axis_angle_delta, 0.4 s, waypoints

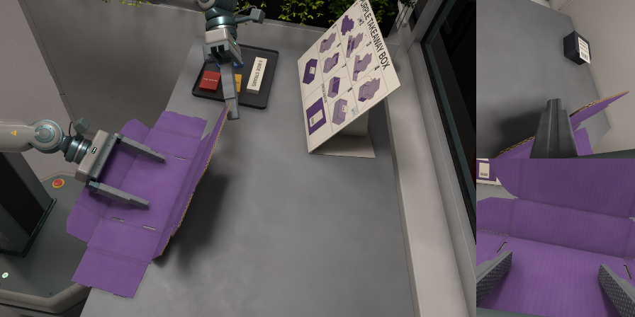R 478 -50 819, 91 0 -40, 0 -100 0, 128. L 660 26 1019, 30 -76 -58, -17 -64 75, 0. Base. Camera 721 -516 1565, -4 61 -79, 99 16 7

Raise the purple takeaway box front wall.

right position: -0.2 -0.2 -0.8; rotation: -0.19 0.98 -0.05 1.4
left position: -10.2 0.2 2.8; rotation: 0.00 0.88 -0.48 8.2; gripper: 0.0
base: 0.0 0.0 0.0
